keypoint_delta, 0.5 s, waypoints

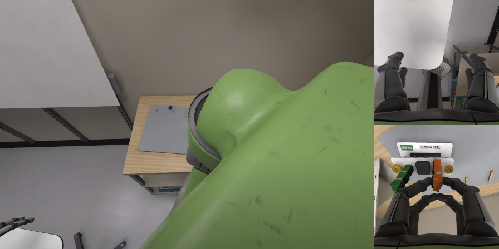R 229 603 449, 10 96 24, -92 0 38, 15, tips 19 -14 146, 18 17 146, -18 6 143, -18 -5 143. L -580 602 -69, 0 100 0, 5 0 100, 126, tips 18 74 147, 18 -74 147, -18 -74 147, -18 74 147. Base. Head -56 55. Camera 803, 0 82 57, 100 0 0

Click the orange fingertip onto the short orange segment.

R500499502487500504514500493t500517493i500475489m500486493r500514493 L501500502499499499499499499 B500500500
